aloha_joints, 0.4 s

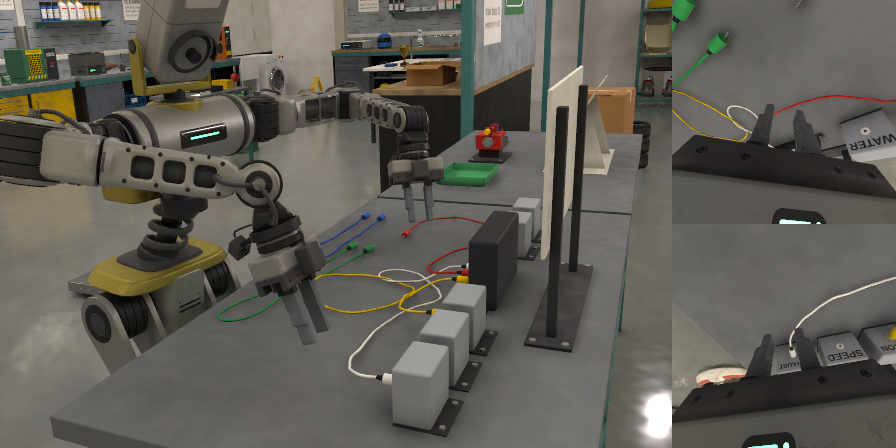R joints 108 48 -115 94 89 -61 36, 546 -244 96, 34 6 -94, -19 98 0, 30. L joints 87 88 -90 119 94 -68 -15, 389 338 83, 25 -25 -94, 71 71 0, 28. Torso joints 391. Base. Camera 1070 -899 491, -57 77 -29, 81 58 -4
[1.516, 1.536, -1.570, 2.072, 1.636, -1.179, -0.266, 0.26, 1.882, 0.842, -2.015, 1.648, 1.555, -1.061, 0.624, 0.28, 0.391, 0.000, 0.000, 0.000]

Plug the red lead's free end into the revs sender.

[1.493, 1.724, -1.561, 2.027, 1.811, -1.263, -0.837, 0.29, 1.883, 0.841, -2.015, 1.649, 1.555, -1.062, 0.624, 0.28, 0.391, 0.000, 0.000, 0.000]
